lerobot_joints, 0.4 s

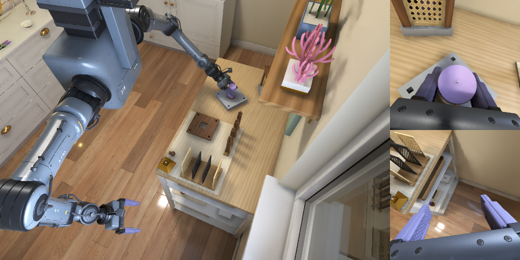R joints -31 116 -70 128 50 -1 -112, 212 -456 1062, 58 24 -77, 37 -93 -1, 94. L joints 6 58 -48 76 5 -4 -115, 503 464 882, 77 -10 -64, -11 -99 2, 54. Torso joints 698. Base. Camera 507 -608 2045, -13 52 -84, 97 23 -2
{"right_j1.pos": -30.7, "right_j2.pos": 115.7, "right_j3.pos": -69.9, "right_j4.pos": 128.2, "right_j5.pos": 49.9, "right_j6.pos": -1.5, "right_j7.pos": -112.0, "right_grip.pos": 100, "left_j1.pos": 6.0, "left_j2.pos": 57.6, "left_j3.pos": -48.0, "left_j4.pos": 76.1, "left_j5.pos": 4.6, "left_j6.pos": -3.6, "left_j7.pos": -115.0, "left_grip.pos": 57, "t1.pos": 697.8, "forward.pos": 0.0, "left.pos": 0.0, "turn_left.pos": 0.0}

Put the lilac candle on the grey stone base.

{"right_j1.pos": -30.7, "right_j2.pos": 115.7, "right_j3.pos": -69.9, "right_j4.pos": 128.2, "right_j5.pos": 49.9, "right_j6.pos": -1.5, "right_j7.pos": -112.0, "right_grip.pos": 100, "left_j1.pos": 6.2, "left_j2.pos": 57.6, "left_j3.pos": -48.2, "left_j4.pos": 76.0, "left_j5.pos": 4.5, "left_j6.pos": -3.6, "left_j7.pos": -115.7, "left_grip.pos": 72, "t1.pos": 697.8, "forward.pos": 0.0, "left.pos": -0.1, "turn_left.pos": 0.0}
